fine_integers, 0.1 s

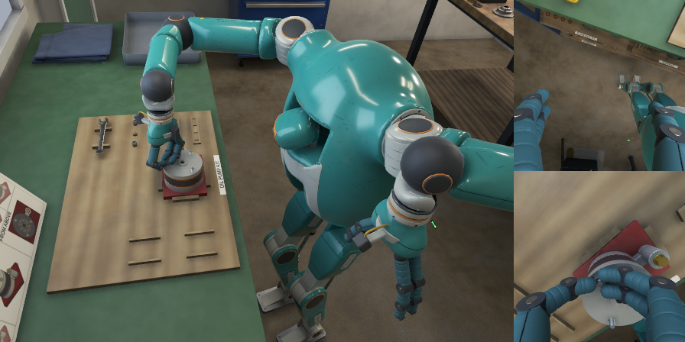R 436 -152 88, 0 1 -100, -80 -60 -1, 3, tips 0 -12 129, 12 7 130, -12 9 131. L 233 399 265, 1 0 -100, 0 -100 0, 126, tips 0 75 145, 12 -74 147, -12 -74 147. Base. Camera 602 619 822, -36 -62 -69, -90 43 7
43587,-15210,8760,-28004,13978,97,264,0,-1213,12894,1152,670,12992,-1151,853,13078,23314,39901,26476,-31384,8,-159,12610,0,7514,14545,1151,-7405,14655,-1152,-7405,14655,0,0,0

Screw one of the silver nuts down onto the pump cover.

43581,-15243,8737,-27661,14647,91,0,0,-820,12688,1152,632,12962,-1152,639,12930,23306,39887,26488,-31383,7,-163,12610,0,7515,14544,1151,-7405,14655,-1152,-7405,14655,-3,-10,-1
